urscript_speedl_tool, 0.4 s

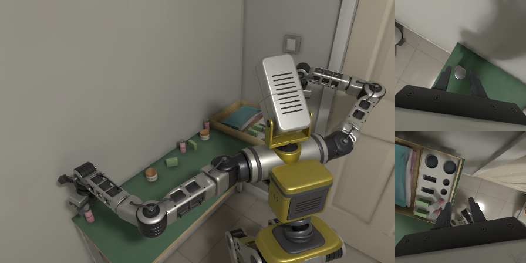R 443 704 1214, 3 98 17, 98 1 -21, 40. L -474 807 720, -31 94 13, 41 1 91, 41. Base. Camera 886, -3 56 83, 100 6 0

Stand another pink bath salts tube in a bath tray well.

speedl(in_tool([0.000, 0.000, 0.000, 0.00, 0.00, 0.00]), a=5) # right
rq_move(163) # right
speedl(in_tool([-0.006, 0.001, 0.026, 0.00, 0.00, 0.00]), a=5) # left
rq_move(160) # left
set_base([0.000, 0.000, 0.000])
